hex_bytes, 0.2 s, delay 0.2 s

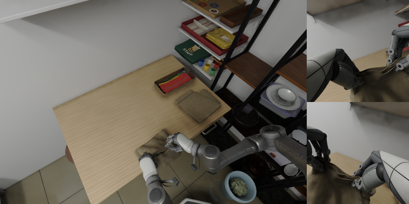R 94 846 292, -51 85 10, -54 -41 74, 0, tips 17 39 135, 26 54 136, 6 55 136, -11 52 132. L 1 847 231, 6 85 52, 54 41 -74, 0, tips 17 -40 135, 18 -56 136, 7 -55 137, -12 -52 132. Base. Camera 1087, 1 83 56, 100 -2 0

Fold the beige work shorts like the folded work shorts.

7CF89A8AD8837EE82CFFF8008008008008008008008008008008008007BC7608B97718097DBFFF800800800800800800800800800800800800800800800
